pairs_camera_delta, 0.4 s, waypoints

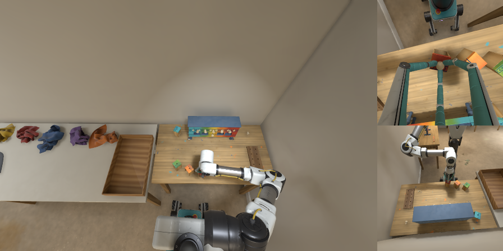R 109 345 1121, 0 55 84, -72 -58 38, 16, tips 0 -14 198, 13 7 199, -13 8 199. Base. Camera 2040, 0 -55 -84

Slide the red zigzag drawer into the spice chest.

position x=+25 y=-51 z=-31 rotation rx=+0.0 ry=-8.0 rz=-12.0 grip=-15 thumb thumb_x=+0 thumb_y=+16 thumb_z=-6 index index_x=-25 index_y=-13 index_z=-11 middle middle_x=+24 middle_y=-14 middle_z=-11 | base forward=+0 left=+0 turn_left=+0.0
